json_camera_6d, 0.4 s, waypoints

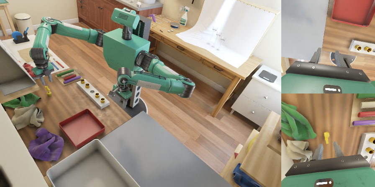R -619 -79 1143, -14 72 68, 61 -48 63, 37. L -117 61 1034, -15 73 67, -70 -55 45, 48. Base. Camera 1727, 14 -73 -67
{"right": {"position": [-0.619, -0.079, 1.143], "rotation": [-0.783, -0.497, 0.373, 0.607, -0.480, 0.634], "gripper": 0.037}, "left": {"position": [-0.117, 0.061, 1.034], "rotation": [-0.697, 0.403, -0.594, -0.702, -0.553, 0.449], "gripper": 0.048}, "base": [0.000, 0.000, 0.000]}

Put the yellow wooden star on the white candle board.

{"right": {"position": [-0.630, -0.065, 1.155], "rotation": [-0.764, -0.515, 0.389, 0.630, -0.465, 0.622], "gripper": 0.037}, "left": {"position": [-0.118, 0.061, 1.034], "rotation": [-0.697, 0.403, -0.593, -0.702, -0.553, 0.449], "gripper": 0.048}, "base": [0.000, 0.000, 0.000]}
